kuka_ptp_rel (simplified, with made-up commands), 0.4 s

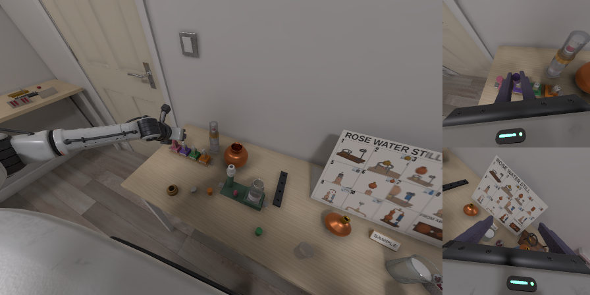R joints -26 34 76 132 -100 87 -43, 336 -514 1056, 83 1 -55, 28 -87 41, 128. L joints 57 67 -76 104 33 -51 -115, 592 391 868, 69 12 -71, 16 -99 0, 21. Torso joints 371. Base. Head 20 46. Camera 146 27 1341, 66 23 -72, 33 -94 0

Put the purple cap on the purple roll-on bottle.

L: PTP_REL {A1 -1.81, A2 -0.81, A3 -0.52, A4 -1.40, A5 -2.23, A6 2.04, A7 1.13}
L: GRIP(0.4)
